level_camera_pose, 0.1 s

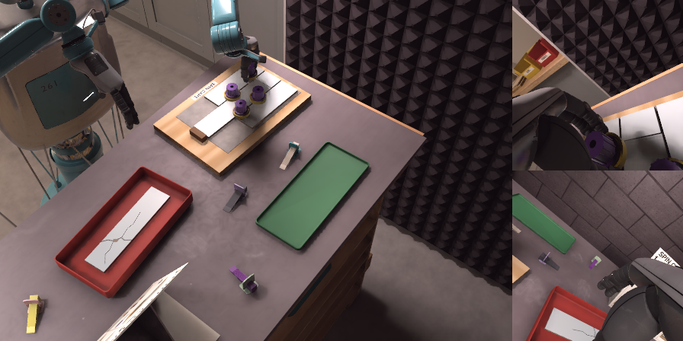R -333 880 871, 0 100 0, 69 0 -72, 96, tips 15 -12 123, 21 106 124, 4 106 125. L -55 1053 1173, 0 100 2, -25 2 -97, 40, tips 15 -16 124, 24 -71 125, 7 -71 125. Base. Camera 1130, -3 79 62, 100 3 0
R417720468500600500569500428096t500500500i500500500m500500500 L486763543500600502475502403040t500500500i500500500m500500500 B500500500

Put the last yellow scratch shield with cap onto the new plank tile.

L486763543500600502475502403025t501486498i499507499m500507498
